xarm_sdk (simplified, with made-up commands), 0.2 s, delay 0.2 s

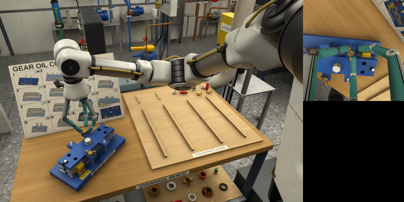R 560 -365 944, -1 0 -100, -74 -67 0, 23, tips 0 -18 200, 16 10 199, -16 9 199. Base. Camera 244 213 1483, 9 -82 -56, -99 -12 1
arm.set_servo_cartesian([560.0, -364.5, 944.4, 179.9, 0.4, -48.0])
arm.set_gripper_position(114)
arm.move_thumb(0.0, -17.8, 199.6)
arm.move_index(15.8, 9.5, 199.4)
arm.move_middle(-15.8, 9.0, 199.4)
base.move(0.0, 0.0, 0.0)

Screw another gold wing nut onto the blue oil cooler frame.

arm.set_servo_cartesian([559.3, -366.4, 956.8, 180.0, 0.1, -41.8])
arm.set_gripper_position(177)
arm.move_thumb(0.0, -24.2, 198.8)
arm.move_index(19.8, 11.5, 199.4)
arm.move_middle(-24.4, 10.6, 199.7)
base.move(0.1, 0.2, 0.0)
